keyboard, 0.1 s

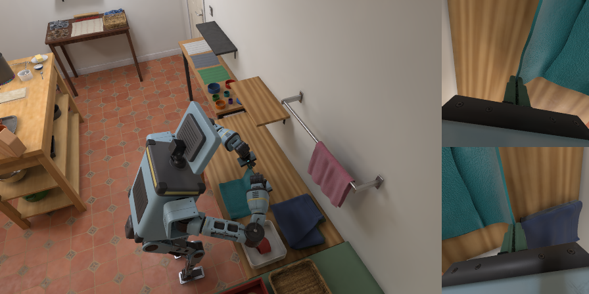R 203 1466 942, 28 95 11, 90 -31 31, 3. L 129 1461 1172, 27 96 10, -90 29 -32, 3. Base. Camera 2349, -3 73 68, 100 4 0

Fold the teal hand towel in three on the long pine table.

R> a4 r2 s1 l1 x2 L> a4 r3 s2 l1 x2
